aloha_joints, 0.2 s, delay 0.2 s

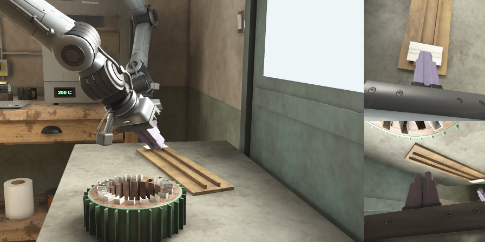R joints 39 61 -80 92 -24 11 21, 447 -241 149, 27 64 -72, -96 16 -23, 6. L joints 7 64 -87 107 21 -9 -144, 247 212 77, 49 -51 -71, -72 -69 0, 0. Torso joints 651. Base. Camera 785 -1033 353, -32 93 -18, 94 33 1
[0.130, 1.113, -1.523, 1.860, 0.362, -0.153, -2.513, 0.00, 0.685, 1.066, -1.403, 1.599, -0.414, 0.185, 0.375, 0.06, 0.651, 0.000, 0.000, 0.000]

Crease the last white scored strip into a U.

[0.131, 1.113, -1.523, 1.860, 0.362, -0.154, -2.513, 0.00, 0.682, 1.044, -1.513, 1.878, -0.263, -0.156, -0.099, 0.56, 0.651, 0.000, 0.000, 0.000]
